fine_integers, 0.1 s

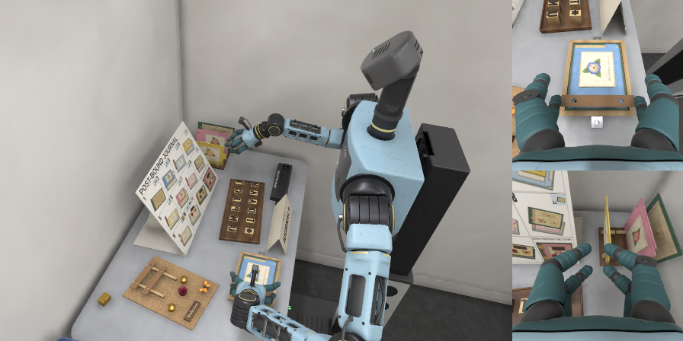R 511 -395 157, 77 -4 -64, -1 -100 6, 16, tips 19 -16 131, 19 16 131, -19 16 131, -19 -16 131. L 295 169 69, -1 -77 -64, -100 1 0, 112, tips 19 71 128, 19 -72 128, -19 -64 130, -19 65 129. Base. Camera 254 830 1083, 9 -76 -64, -98 -19 9
51132,-39535,15701,27971,305,13025,1587,1861,-1583,13121,1857,1624,13076,-1857,1627,13146,-1857,-1557,13142,29476,16888,6862,16931,-17079,7888,11170,1856,7149,12825,1857,-7162,12792,-1857,-6377,13048,-1857,6456,12945,0,0,0

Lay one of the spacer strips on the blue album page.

51136,-39537,15701,27975,301,13031,1589,1861,-1583,13124,1857,1617,13061,-1857,1621,13150,-1857,-1555,13147,29422,16899,6219,16939,-17087,7861,11170,1856,7148,12826,1857,-7164,12788,-1857,-5978,13166,-1857,6056,13065,-7,10,-1
